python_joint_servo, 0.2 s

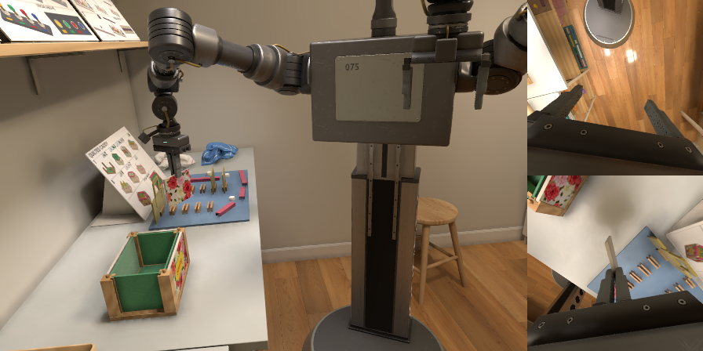R joints 112 20 102 125 62 6 -48, 256 -581 203, 0 0 -100, -11 -99 0, 5. L joints 141 26 -99 129 -69 44 -162, 356 150 439, 0 0 -100, 0 100 0, 110. Torso joints 765. Base. Camera 1134 149 576, -84 -41 -34, -41 91 -8
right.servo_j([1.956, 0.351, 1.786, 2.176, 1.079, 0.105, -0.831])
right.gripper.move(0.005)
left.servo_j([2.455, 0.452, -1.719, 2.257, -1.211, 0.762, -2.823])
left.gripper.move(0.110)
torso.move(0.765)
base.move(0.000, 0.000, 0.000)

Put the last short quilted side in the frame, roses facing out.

right.servo_j([1.968, 0.218, 1.858, 2.129, 1.053, 0.137, -0.480])
right.gripper.move(0.000)
left.servo_j([2.453, 0.453, -1.719, 2.259, -1.210, 0.759, -2.821])
torso.move(0.766)
